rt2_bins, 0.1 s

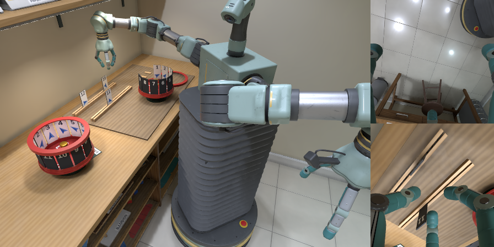R 426 -615 192, 0 1 -100, -84 54 0, 38, tips 0 -27 147, 23 14 147, -23 14 146. L 164 587 339, 0 0 -100, 0 -100 0, 142, tips 0 82 147, 71 -41 147, -71 -41 147. Base. Camera 587 713 759, -36 -71 -61, -90 43 3

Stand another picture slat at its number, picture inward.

0 131 124 114 127 128 121 185 128 128 128 128 128 128 128 128 128 128 128 128 128 128 128 0 128 128 128 128 128 128 128 128 128 128 128 128
